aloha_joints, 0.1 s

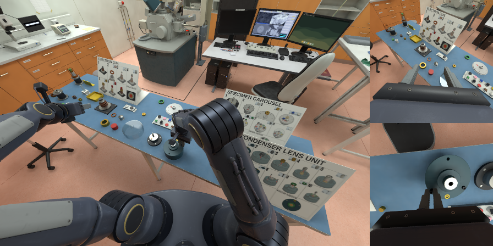R joints -57 59 -30 93 14 46 44, 422 66 76, 0 0 -100, 31 95 0, 9. L joints -8 -13 -44 111 -2 15 151, 413 525 331, 77 28 -58, 35 -94 0, 66. Torso joints 569. Base. Camera 48 10 728, 63 7 -77, 11 -99 0
[-0.138, -0.227, -0.763, 1.939, -0.031, 0.260, 2.633, 0.60, -0.987, 1.026, -0.531, 1.620, 0.238, 0.797, 0.774, 0.08, 0.569, 0.000, 0.000, 0.000]

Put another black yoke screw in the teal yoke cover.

[-0.138, -0.227, -0.762, 1.939, -0.031, 0.259, 2.634, 0.60, -0.981, 1.036, -0.526, 1.623, 0.241, 0.782, 0.772, 0.00, 0.569, 0.000, 0.000, 0.000]
